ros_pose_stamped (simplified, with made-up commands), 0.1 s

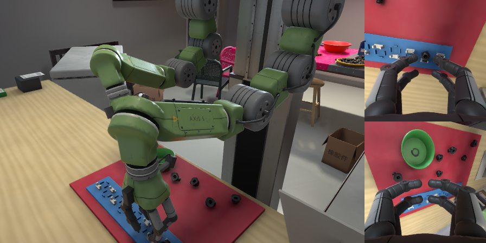R 462 -67 109, -2 43 -90, -2 90 43, 10, tips 18 -13 130, 18 13 131, -18 13 131, -18 -13 130. L 586 148 62, -5 0 -100, -12 99 0, 30, tips 18 23 147, 18 -23 147, -18 -22 146, -18 22 146. Base. Camera 808 474 508, -62 -64 -45, -72 70 0
right_pose: {position: {x: 0.4620, y: -0.0666, z: 0.1094}, orientation: {x: 0.012, y: -0.975, z: -0.221, w: 0.009}}
right_gripper: {position: 0.0099}
right_thumb: {thumb_x: 0.0184, thumb_y: -0.0128, thumb_z: 0.1305}
right_index: {index_x: 0.0184, index_y: 0.0131, index_z: 0.1309}
right_middle: {middle_x: -0.0184, middle_y: 0.0127, middle_z: 0.1308}
right_ring: {ring_x: -0.0184, ring_y: -0.0129, ring_z: 0.1304}
left_pose: {position: {x: 0.5857, y: 0.1480, z: 0.0619}, orientation: {x: 0.062, y: -0.998, z: 0.000, w: 0.024}}
left_gripper: {position: 0.0302}
left_thumb: {thumb_x: 0.0182, thumb_y: 0.0232, thumb_z: 0.1466}
left_index: {index_x: 0.0184, index_y: -0.0230, index_z: 0.1470}
left_middle: {middle_x: -0.0184, middle_y: -0.0221, middle_z: 0.1463}
left_ring: {ring_x: -0.0184, ring_y: 0.0222, ring_z: 0.1464}
base: {forward: 0.0000, left: 0.0000, turn_left: 0.000}

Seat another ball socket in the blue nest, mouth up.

right_pose: {position: {x: 0.4621, y: -0.0667, z: 0.1090}, orientation: {x: 0.011, y: -0.975, z: -0.221, w: 0.009}}
right_gripper: {position: 0.0102}
right_thumb: {thumb_x: 0.0184, thumb_y: -0.0129, thumb_z: 0.1305}
right_index: {index_x: 0.0184, index_y: 0.0134, index_z: 0.1309}
right_middle: {middle_x: -0.0184, middle_y: 0.0133, middle_z: 0.1302}
right_ring: {ring_x: -0.0184, ring_y: -0.0132, ring_z: 0.1303}
left_pose: {position: {x: 0.5533, y: 0.1404, z: 0.0791}, orientation: {x: -0.034, y: -0.999, z: -0.015, w: 0.036}}
left_gripper: {position: 0.0304}
left_thumb: {thumb_x: 0.0182, thumb_y: 0.0233, thumb_z: 0.1466}
left_index: {index_x: 0.0184, index_y: -0.0239, index_z: 0.1472}
left_middle: {middle_x: -0.0184, middle_y: -0.0222, middle_z: 0.1461}
left_ring: {ring_x: -0.0184, ring_y: 0.0224, ring_z: 0.1461}
base: {forward: 0.0000, left: 0.0002, turn_left: 0.000}
